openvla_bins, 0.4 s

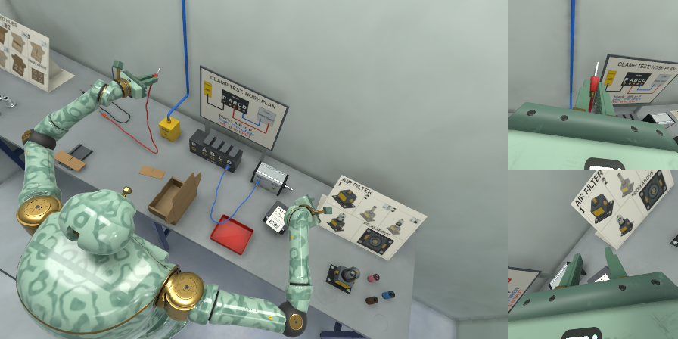R 241 147 1030, 47 -8 88, 42 90 -14, 42. L -408 -366 1032, 56 -49 67, 76 62 -19, 13. Base. Camera 2064, 17 -54 -83

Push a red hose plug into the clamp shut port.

128 128 128 128 128 128 97 128 128 128 128 128 128 1 125 53 128
